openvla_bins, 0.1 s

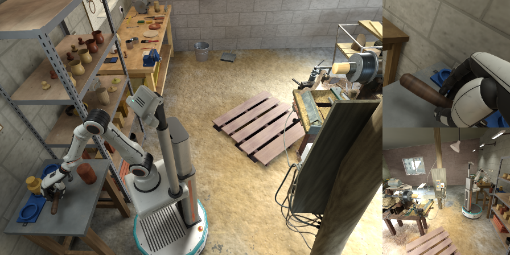R -828 426 1425, -10 86 50, -93 9 -34, 26, tips 22 39 176, 30 87 178, 6 86 178, -17 82 173, -39 84 155. Base. Camera 1387, -5 -69 -72

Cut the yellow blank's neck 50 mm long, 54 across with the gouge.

131 121 118 133 129 132 21 128 128 128 128 128 128 128 128 128 128 128 128 128 128 128 128 128 128
